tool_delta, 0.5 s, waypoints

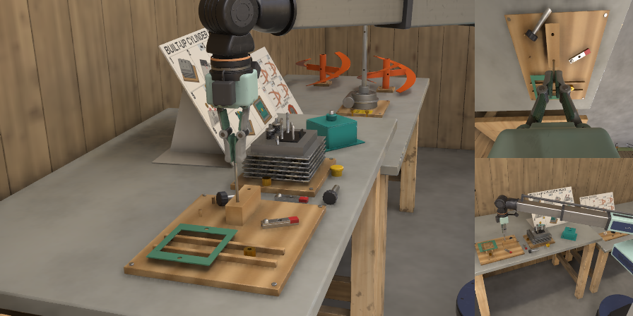R -17 323 993, 0 100 0, 94 0 -34, 4. Base. Camera 446, -1 32 95, 100 4 0

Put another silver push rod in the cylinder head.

R549506436500500474496 B500500500
